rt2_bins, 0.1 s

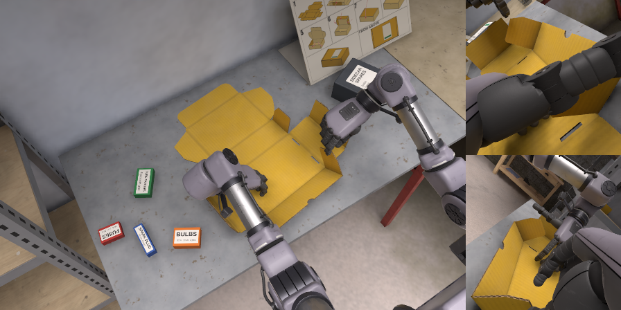R 481 -134 113, 6 22 -97, 1 97 23, 13, tips 14 27 124, 22 66 126, 5 44 74, -11 40 65, -27 38 59. L 518 109 17, -2 0 -100, -2 100 0, 58, tips 123 -11 37, 24 -84 125, 5 -84 124, -14 -81 122, -37 -92 108. Base. Camera 115 309 1028, 46 -20 -86, -52 -85 -8

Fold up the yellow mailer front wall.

0 128 128 128 128 128 128 222 128 128 128 128 128 128 128 128 128 128 128 128 128 128 128 128 128 128 128 128 128 141 128 128 128 128 129 128 128 128 128 128 128 128 128 128 128 128 128 128
